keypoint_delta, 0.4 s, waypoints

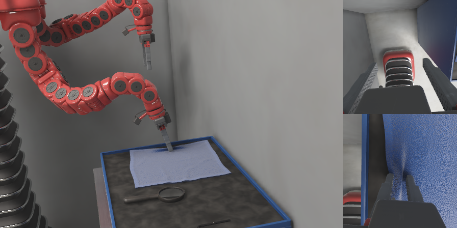R -53 622 1540, 26 97 5, 18 0 -98, 22. L -131 353 1843, 0 100 0, 22 0 -98, 80. Camera 638, -2 30 95, 100 7 0

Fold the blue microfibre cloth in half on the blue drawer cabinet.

R502502491503501484497501514 L500500500
